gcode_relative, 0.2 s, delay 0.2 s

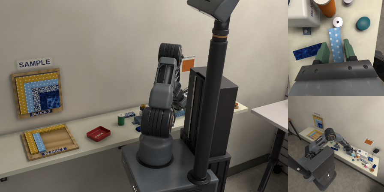R -277 -433 911, -54 -20 -82, -35 94 0, 41. Base. Camera 434 944 1697, -29 -86 -42, -95 30 4

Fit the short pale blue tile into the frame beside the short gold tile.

G91 G1 X-0.2 Y-0.1 Z-0.4 A0.0 B0.0 C0.0 S26.9
